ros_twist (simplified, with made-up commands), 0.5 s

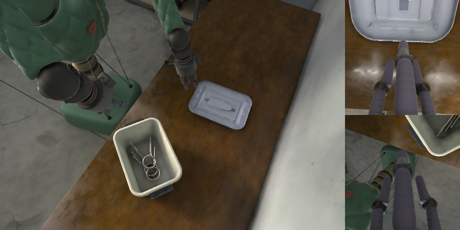R 462 -448 288, 11 39 -91, 50 -82 -29, 49. L 660 -156 68, 28 -6 -96, 31 -94 15, 32. Camera 713 -751 870, -10 47 -88, 97 25 2

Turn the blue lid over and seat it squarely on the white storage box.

right_twist: {linear: {x: 0.019, y: 0.009, z: -0.008}, angular: {x: 0.06, y: -0.09, z: 0.07}}
right_gripper: {position: 0.049}
left_twist: {linear: {x: 0.015, y: -0.004, z: -0.049}, angular: {x: 0.01, y: -0.02, z: 0.00}}
left_gripper: {position: 0.032}
